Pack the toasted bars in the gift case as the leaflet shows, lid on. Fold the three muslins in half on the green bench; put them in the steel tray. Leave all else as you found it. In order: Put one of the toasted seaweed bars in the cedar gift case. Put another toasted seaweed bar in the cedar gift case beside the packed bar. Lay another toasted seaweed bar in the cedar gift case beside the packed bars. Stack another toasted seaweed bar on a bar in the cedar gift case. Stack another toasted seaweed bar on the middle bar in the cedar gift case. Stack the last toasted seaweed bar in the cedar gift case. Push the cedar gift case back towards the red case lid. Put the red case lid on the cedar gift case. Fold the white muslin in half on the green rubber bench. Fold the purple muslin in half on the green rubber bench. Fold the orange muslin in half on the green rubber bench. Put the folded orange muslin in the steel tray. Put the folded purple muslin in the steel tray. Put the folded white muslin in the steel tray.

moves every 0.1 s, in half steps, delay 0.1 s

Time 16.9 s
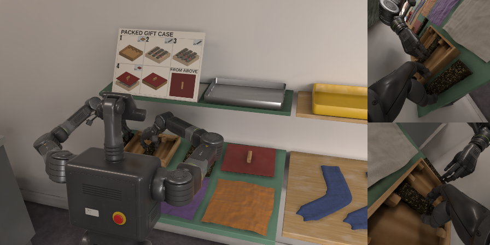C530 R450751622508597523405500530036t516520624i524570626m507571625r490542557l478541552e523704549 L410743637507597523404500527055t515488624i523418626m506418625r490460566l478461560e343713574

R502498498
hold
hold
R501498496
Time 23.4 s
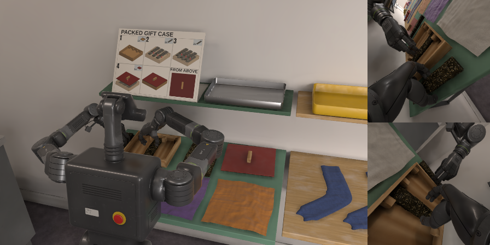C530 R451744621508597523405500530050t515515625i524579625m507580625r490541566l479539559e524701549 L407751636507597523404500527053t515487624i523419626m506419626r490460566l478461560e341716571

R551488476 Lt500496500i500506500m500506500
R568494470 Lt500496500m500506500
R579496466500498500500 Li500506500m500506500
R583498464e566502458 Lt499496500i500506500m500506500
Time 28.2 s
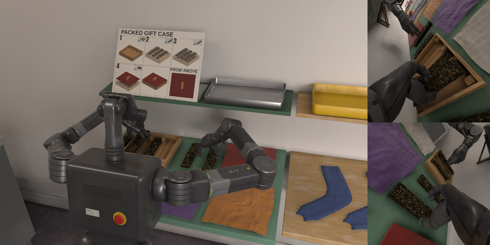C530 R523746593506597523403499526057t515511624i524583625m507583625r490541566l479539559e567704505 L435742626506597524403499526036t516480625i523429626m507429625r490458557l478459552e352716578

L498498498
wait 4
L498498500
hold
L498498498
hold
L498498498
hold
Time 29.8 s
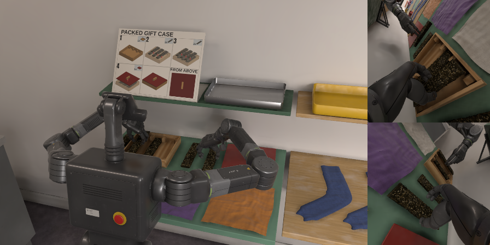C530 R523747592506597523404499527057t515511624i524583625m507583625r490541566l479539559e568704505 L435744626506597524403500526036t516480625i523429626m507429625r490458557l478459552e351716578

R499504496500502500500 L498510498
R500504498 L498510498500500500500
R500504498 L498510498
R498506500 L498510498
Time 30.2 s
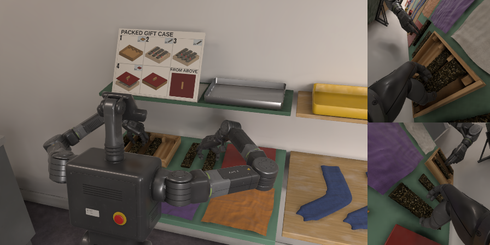C530 R523748592507597523404500528057t515511624i524583625m507583625r490541566l479539559e568705504 L435746626506597524403500525036t516480625i523429626m507429625r490458557l478459552e351717577

R498506498 L500510498
R498506498 L500510498
R500504498 L500510500
R500506498 L498510500
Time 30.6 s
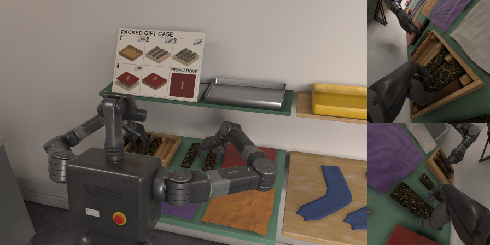C530 R523750592506597523404500528057t515511624i524583625m507583625r490541566l479539559e568706504 L435749626506597524403500525036t516480625i523429626m507429625r490458557l478459552e351718577

R500506500 L498510498
R498504498 L498508498
R498502498 L500504498
hold
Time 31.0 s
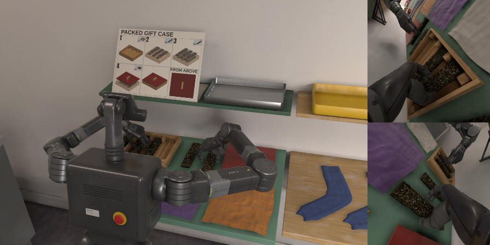C530 R523751592506597523404500528057t515511624i524583625m507583625r490541566l479539559e567706504 L435751626506597524403500525036t516480625i523429626m507429625r490458557l478459552e351719576

hold
hold
Rt500506500i500495500m500495500 L498498498t501496499i500502499m500502499
Lt500499500i500501500m500501500
Ri500495500m500495500 Lt500501500i500499500m500499500
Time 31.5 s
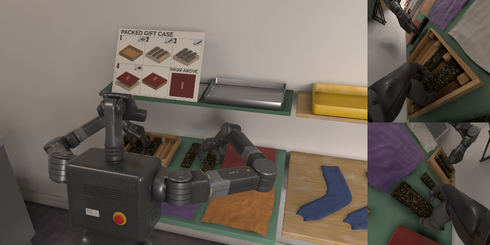C530 R523751592506597523404500528053t515513625i524581625m507581625r490541566l479539559e567706504 L435751626506597524403500525037t516481624i523429625m507429625r490458557l478459552e351720576

Rt500504500i500495500m500495500 Lt500501500i500498500m500498500
Rt500504500i500495500m500495500 Lt500502500i500497500m500497500
Rt500504500i500495500m500495500 Lt500503500i500497500m500497500
Rt500504500i500495500m500495500 Lt500503500i500496500m500496500
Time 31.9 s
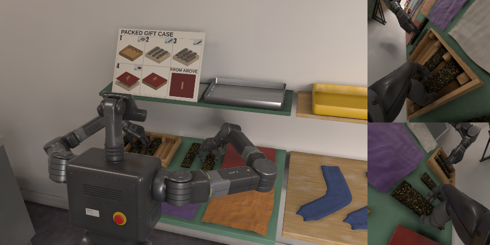C530 R523751592506597523404500528041t515519625i524574625m507575625r490541566l479539559e567706504 L435751626506597524403500525041t516483625i524427625m507426626r490458557l478459552e351720576

Rt500499500i500495500m500495500 Lt500502500i500496500r500500502l500500502
Rt500502500i500499500m500499500
Rt500508499i500498500m500498499r500500498l500500498
Rt501510498i500499499r500500497 Lr500501501l500501501
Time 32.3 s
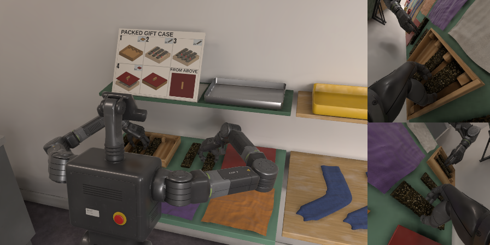C530 R523751592506597523404500528039t515518625i524571626m507572626r490541566l479539559e567706504 L435751626506597524403500525047t516484625i524423626m507423626r490458559l478459554e351720576

Rt501510498i500496499m500496499l500500497
Rm499495499r500500497
Rt500507499i499495499r500500497l501500498
Rl501501498
Rr500500497l500501498
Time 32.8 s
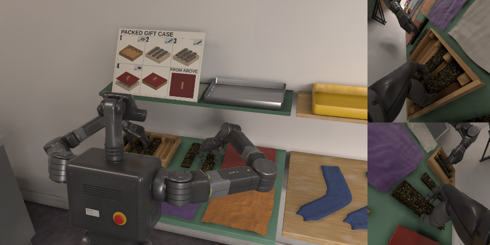C530 R523751592506597523404500528036t515521624i524572625m506572626r490541561l479539556e567706504 L435751626506597524403500525047t516485625i524422626m507423626r490459560l478460554e351720576

Lr500500501l501500501
Rr500501498l500500498 Lt500499500r500500502l501501502
R498490500 L500494498r500499503l501501504
R498478500 L500486498r500499503
R494462501r500501499l500501499 L500476498i500501500r500500502
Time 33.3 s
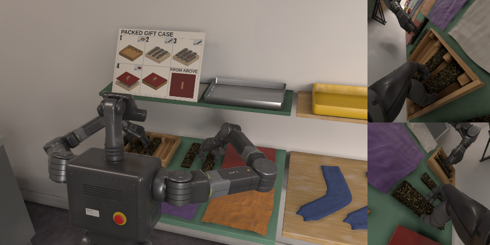C530 R523751592506597523404500528036t515521624i523571625m506572625r490541559l479540553e567706504 L435751626506597524403500525047t516484625i524422626m507423626r490459562l479461556e351720576

R490452501 L500468498r500500502l500500502
R473456509e493480521 L498460498500502500500
R456468517 L494458499r500501502
R438484524 L484468502498502500500
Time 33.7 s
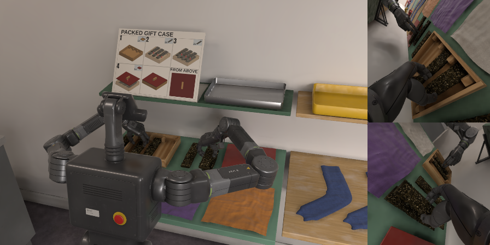C530 R521743593506597523404500528036t515521624i523571625m506572625r490542558l478541552e567703506 L435746626506597524403500525046t516484625i524423626m507423626r490459565l479461559e351717577

R432494528 L469482506498502500500
R428498529 L459492509500504500500
R428496529 L455496508
R428496529502502500500e467494550 L455500506500504500500
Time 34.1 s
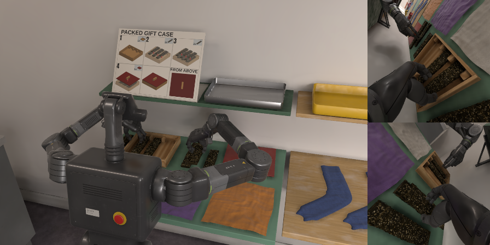C530 R508741599507597523404500528036t515521624i523571625m506572625r490542558l478541552e562703515 L430741627506597523404500527046t516484625i524423626m507423626r490460566l479461560e349715577

R428496529 L455498508500504500500
R428498529 L454498512
R428498527 L456498515500502500500
R430498527 L458500517e487490494
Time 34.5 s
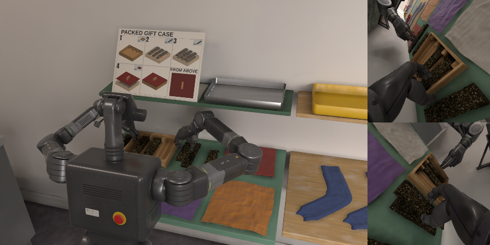C530 R493741605507597523404500529036t515521624i523571625m506572625r490542558l478541552e556702525 L421742630507597523404500530046t516484625i524423626m507423626r490460566l479461560e345715575

R430498527 L460500517
R430498529500502500500 L459498519
R430498529 L461498519
R434498526e451492540 L468502516
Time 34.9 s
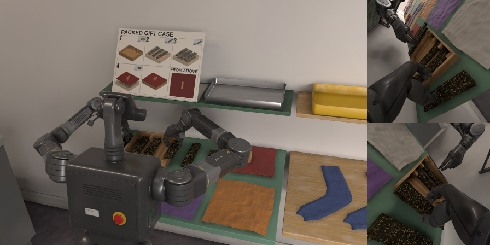C530 R479741611507597523404500529036t515521624i523571625m506572625r490542558l478541552e546702535 L412742633507597523405500530046t516484625i524423626m507423626r490460566l479461560e342713573

R443500521 L476508511
R458500513 L488512502
R473502507502500500500 L496512499
R486502502
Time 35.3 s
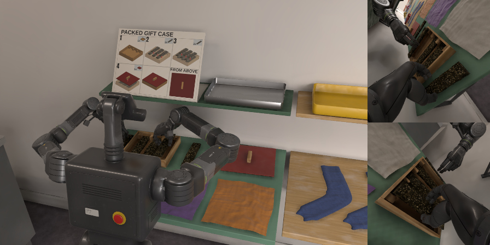C530 R467742616507597523404500529036t515521624i523571625m506572625r490542558l478541552e538701542 L407744636507597523405500530046t516484625i524423626m507423626r490460566l479461560e342713573

R496500499
hold
hold
hold
hold
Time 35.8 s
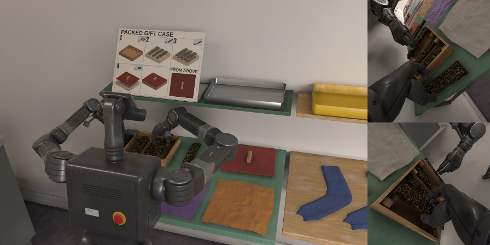C530 R465742617507597523404500529036t515521624i523571625m506572625r490542558l478541552e536701542 L407745636507597523405500530046t516484625i524423626m507423626r490460566l479461560e342714573

hold
hold
R502498496 L502496496
Rt499508499m501496499
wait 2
R502498498 L502500498t499502500i500498500m500498500
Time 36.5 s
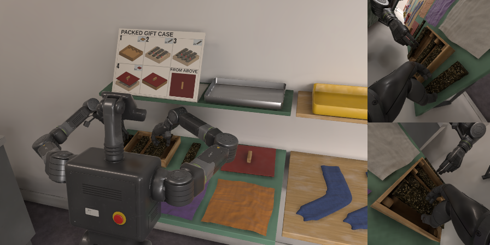C530 R466742617507597523404500529036t514521624i523571625m507572626r490542558l478541552e537701542 L407745636507597523405500530046t516484625i524423626m507423626r490460566l479461560e342714573

R502502498 L502504498
R502508498 L502506496500502500500i500498500
R502510498 L502508496
R500510498500502500500 L502508496500504500500
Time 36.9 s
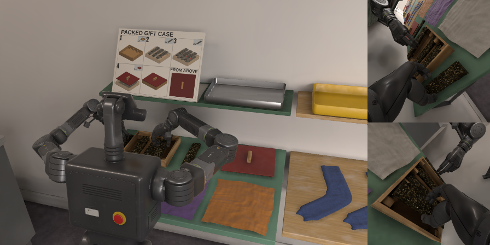C530 R466744617507597523404500529036t514521624i523571625m507572626r490542558l478541552e537702542 L407746636507597523405500531049t515486625i524421626m507421626r490460566l479461560e342714573

R500508498 L502508498
R501510496 L502508498
R502510498t502508499 L502508496502502500500
R502510498 L502508496
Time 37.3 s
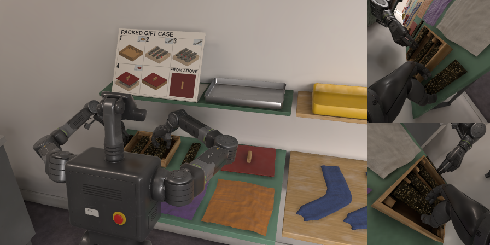C530 R466746617507597523405500530036t514521624i523571625m507572626r490542558l478541552e536703542 L407748636508597522405500532050t515486625i524421625m507421626r490460566l479461560e342715573

R500510498 L502508496
R501510496 L500510498
R501510496 L500510498
R502510498 L500508498
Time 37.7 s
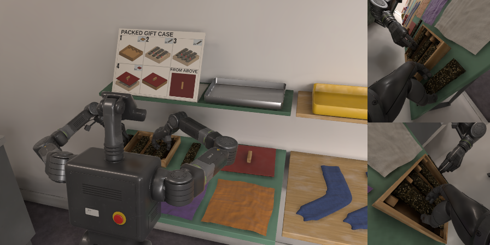C530 R466749617507597523405500530036t515521624i523571625m507572626r490542558l478541552e536704542 L407751636508597523406500533050t515486625i524421625m507421626r490460566l479461560e342716572

R500510498 L500508498
R500508498 L500506498
R500506498 L500504498
hold
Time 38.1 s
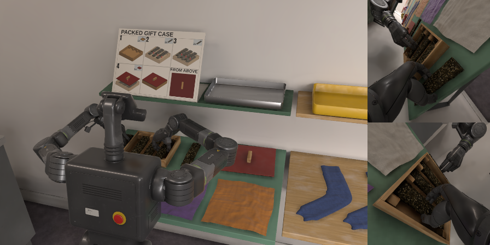C530 R466751617507597523405500530036t515521624i523571625m507572626r490542558l478541552e536706542 L407753636508597523406500533050t515486625i524421625m507421626r490460566l479461560e342717572

hold
hold
Rt500505499i500498500m500497499 L502498498t500495500i500505500m500505500
Rt500501500i500499500m500499500 Lt500494500
Rt500499500i500501500m500501500 Li500505500m500506500
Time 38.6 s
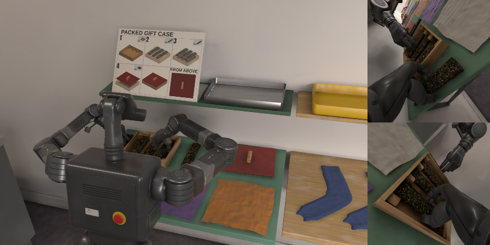C530 R466751617507597523405500530036t515520624i524572625m507572625r490542558l478541552e536706542 L407753636508597523406500533046t515484625i524423626m507423626r490460566l479461560e342717572

Rt500499500i500502500m500502500 L500498498t500495500i500505500m500506500
Rt500498500i500503500m500503500 Lt500495500i500506500m500506500
Rt500498500i500503500m500503500 Lt500499500i500501500m500501500
Rt500497500i500503500m500503500 Lt501495499i500502499m500502499r500500499l500500499
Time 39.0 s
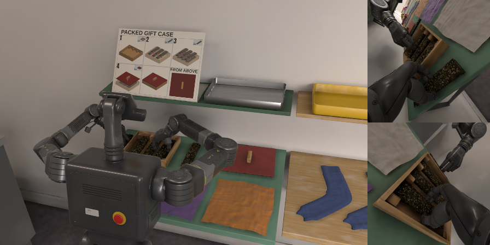C530 R466751617507597523405500530041t515518625i524574625m507574626r490542558l478541552e536706542 L407753636508597523406500533037t515480625i524428626m507428626r490460566l479461560e342717572

Rt500498500m500503500r500500502l500499502 Lt501492498i500502499m499503498r500500497l501500497
Rr500500504l500500503
Ri500501500m499501500r500499504l500499504 Lt501492499i499505500m500505499r500500497
Lr500500497l501500497
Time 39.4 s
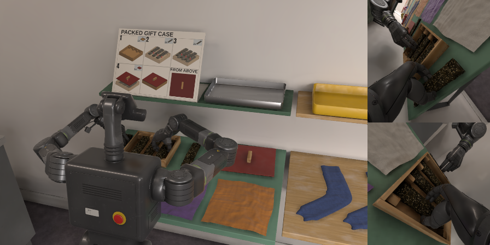C530 R466751617507597523405500530046t515516625i524576625m507578626r490542560l478541554e536706542 L407753636508597523406500533036t515479624i524427625m506428625r491460563l479461557e342717572

Rr500500502 Lt500492499
Rr500500502l500500502 Li500504499r500500497
Ll500499498
Rr499500502
Rl501500501 Lr499499498
Rr500500502
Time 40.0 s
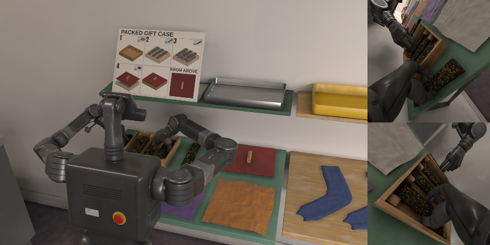C530 R466751617507597523405500530046t515516625i524577625m506578626r490541564l478540558e536706542 L407753636508597523406500533035t515479625i524428625m507429625r491460559l479460553e342717572

Rr500499501 Ll500499499
Rl500499501
Rr500499501 Lr500499499l500499499
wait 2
R502490498 L501492496
R500482498 L502484496
R500468498 L502472496
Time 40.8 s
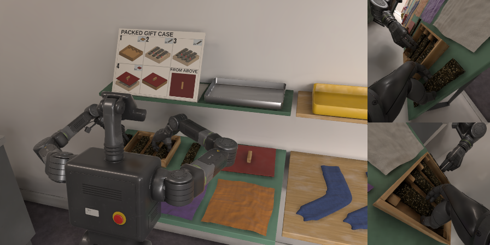C530 R466751617507597523405500530046t515516625i524577625m506578626r490540566l478539559e536706542 L407753636508597523406500533035t515479625i524428625m507429625r490458557l478459552e342717572

R502458496500498500500 L503464494
R511454495e506474501 L503456492
R523462493 L507454491
R541478491 L516462488
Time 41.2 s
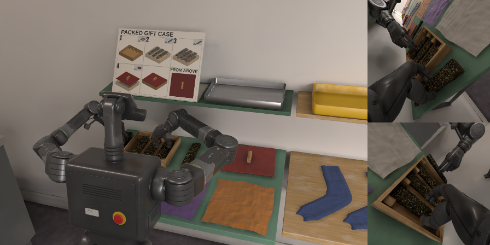C530 R466744617507597523404500529046t515516625i524577625m506578626r490540566l478539559e537702542 L408747636508597523406500533035t515479625i524428625m507429625r490458557l478459552e342715572

R554490489500498500500 L526474485498498500500
R562498488 L537486480498496500500e505496505
R560500487 L543492479500494500500
R560500487500498500500 L545496477500494500500
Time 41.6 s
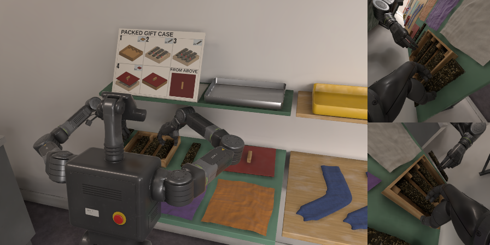C530 R476741615507597524404500529046t515516625i524577625m506578626r490540566l478539559e543701538 L412742633508597522405500532035t515479625i524428625m507429625r490458557l478459552e343714573

R560498487 L545498477
R560498485 L547498478500496500500
R560500485e528500473 L547498482
R561504483e528500471 L548498486
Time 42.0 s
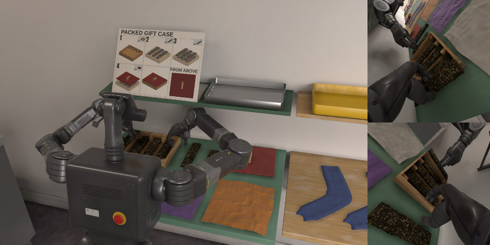C530 R488742613507597524404500528046t515516625i524577625m506578626r490540566l478539559e549703532 L421742629507597523404500528035t515479625i524428625m507429625r490458557l478459552e345714574

R559508483e526502473 L550500490
R544514485 L545500492
R530520490 L539500491
R513520494 L527500493
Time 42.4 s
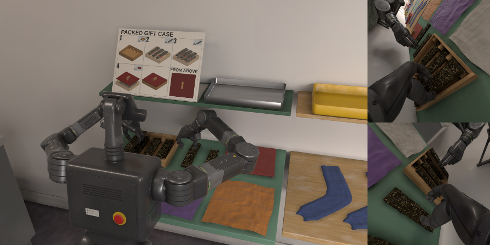C530 R499743610507597524404500528046t515516625i524577625m506578626r490540566l478539559e555703526 L431742627506597523404500528035t515479625i524428625m507429625r490458557l478459552e350715577

R504518497 L519500494
R500510498500498500500 L508498497
hold
hold
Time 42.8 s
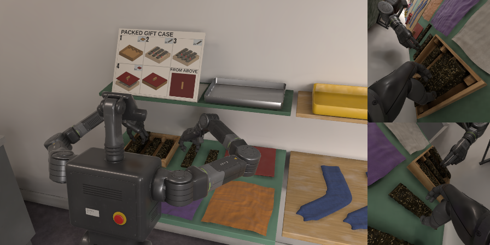C530 R501747609507597524404500527046t515516625i524577625m506578626r490540566l478539559e555705525 L435742626506597523404500528035t515479625i524428625m507429625r490458557l478459552e352716578

hold
hold
L500498498
hold
R498496498
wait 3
R500500500t500495500i500505500m500505500 L500500498
R498502500500502500500 L500502498
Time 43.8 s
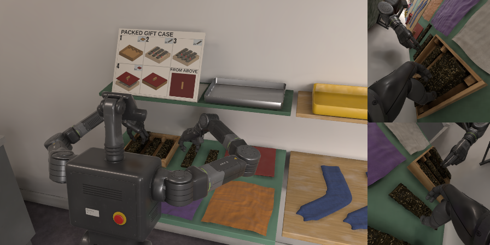C530 R500747609507597523404500527047t515516625i524577625m506578626r490540566l478539559e555705525 L435742626507597523404500528035t515479625i524428625m507429625r490458557l478459552e352716578

R498506498t500496500 L500506500
R498508498 L498508500502498498500
R500510498 L498510500
R500510498 L498510498
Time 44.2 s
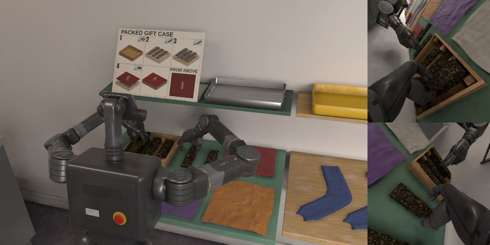C530 R500749609507597523404500528056t515512625i524582625m506582626r490540566l478539559e555706525 L435744626507597523404500527035t515479625i524428625m507429625r490458557l478459552e352717578

R498508498 L500508498
R500508498 L500510498
R500508498 L500510498
R500510498 L500510498
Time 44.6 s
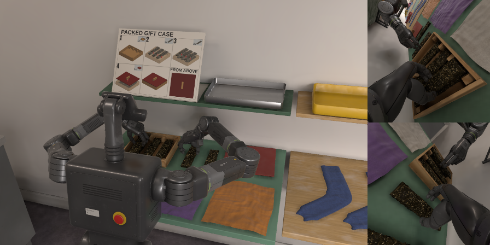C530 R500751609507597523404500528056t515512625i524582625m506582626r490540566l478539559e555707525 L435747626507597524404500527035t515479625i524428625m507429625r490458557l478459552e351718577

R500508498 L500508498
R500506498 L500506498
hold
R498500498 L500500498
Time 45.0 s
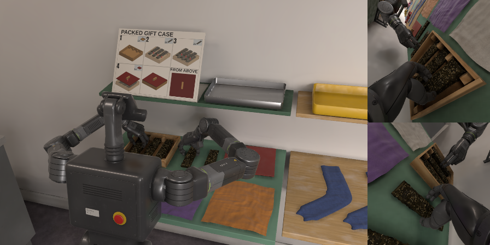C530 R500753609507597523404500528056t515512625i524582625m506582626r490540566l478539559e555708525 L435749626507597524404501527035t515479625i524428625m507429625r490458557l478459552e351719577

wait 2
R500498498
hold
Rt500506500i500495500m500494500 Lt501496499i500502499m500502499
Lt500499500i500501500m500501500
Ri500495500 Lt500501500i500499500m500499500
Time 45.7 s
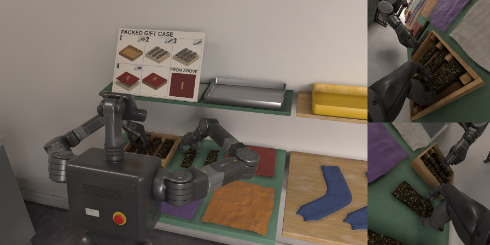C530 R500753609507597523404500528051t515514625i524580625m506580626r490540566l478539559e555708525 L435749626507597524404500527036t515479624i524428625m507429625r490458557l478459552e351719577

Rt500504500i500495500m500494500 Lt500501500i500498500m500498500
Rt500504500i500495500m500494500 Lt500502500i500497500m500497500
Rt500504500i500495500m500494500 Lt500503500i500497500m500497500
Rt500505500i500495500m500494500 Lt500504500i500496500m500496500
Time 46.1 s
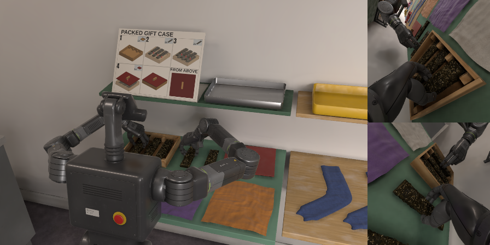C530 R500753609507597523404500528040t515519625i524574625m506573626r490540566l478539559e555708525 L435749626507597524404500527040t515481625i524426625m507426626r490458557l478459552e351719577

Rt500500499i500498500m500499500 Lt500502500r500501503l500501502
Rt500505499m500497499r500500499 Li500499500r500503503l501503503
Rt501508498i500498499m500496498r500500497l501500497 Lr500501506l500502505
hold
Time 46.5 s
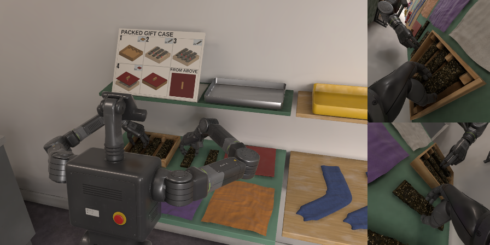C530 R500753609507597523404500528038t515519624i524572626m506571626r490540566l478539559e555708525 L435749626507597524404500527046t515484625i524423625m507423626r490460560l479461554e351719577

Rt501508499i499496499r500500497 Lr500500503l500500503
Rm500496499r500500497l501501498 Lr500500502
Rt500507499l501501498 Lr500500502l501500502
Ri500497500r500500497l500500498
Rr500500497l500500498
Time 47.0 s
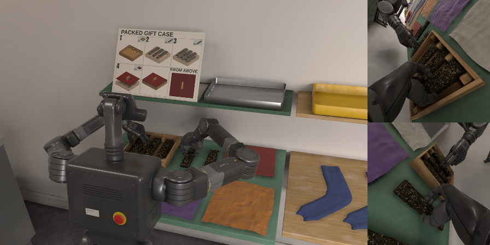C530 R500753609507597523404500528036t515520624i523572625m506570625r490540561l479540555e555708525 L435749626507597524404500527046t515484625i524423625m507423626r490460565l479461559e351719577

Lr500500501
L500496498
R500492498r500501499l500501499 L500490498
R498484498 L501480496500502502500
